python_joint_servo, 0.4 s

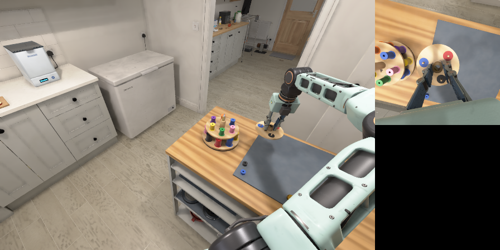R joints -100 -63 -108 77 -62 71 13, 495 -432 1050, 15 -8 -99, -40 -92 1, 29. Torso joints 438. Base. Camera 2 114 1583, 73 -18 -65, -24 -97 0
arm.servo_j([-1.739, -1.096, -1.891, 1.338, -1.081, 1.239, 0.230])
arm.gripper.move(0.029)
torso.move(0.438)
base.move(0.000, 0.000, 0.000)

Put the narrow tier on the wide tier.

arm.servo_j([-1.877, -1.074, -1.832, 1.317, -1.058, 1.304, 0.122])
arm.gripper.move(0.023)
